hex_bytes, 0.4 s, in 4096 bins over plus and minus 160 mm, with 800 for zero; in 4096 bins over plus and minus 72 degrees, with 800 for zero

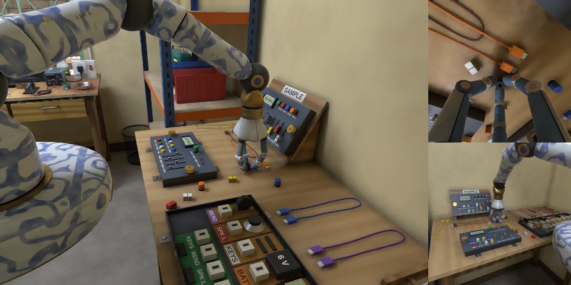R 104 405 701, 0 100 0, 31 0 -95, 13, tips 0 -14 146, 13 8 147, -13 7 147. Base. Camera 426, 1 43 90, 100 -1 0

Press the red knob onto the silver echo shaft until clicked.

7D57F17807DC8667E3FFF8008557DD7A27C97C78607C97C7800800800
